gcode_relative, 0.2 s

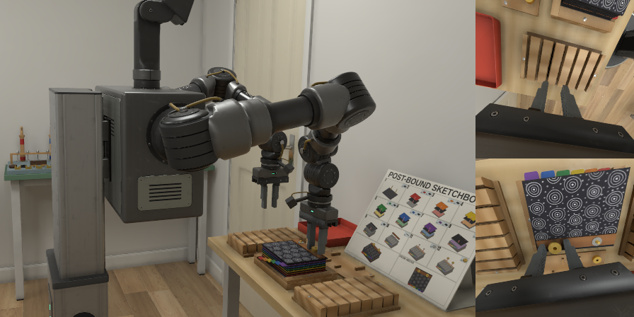R 513 -58 76, -1 0 -100, -10 100 0, 34. L 510 217 128, 0 0 -100, -100 1 0, 26. Base. Camera -238 -1144 544, 41 89 -17, 91 -41 3

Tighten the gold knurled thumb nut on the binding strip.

T1 G91 G1 X0.4 Y-0.3 Z-0.3 A0.1 B-0.1 C25.6 S34.3
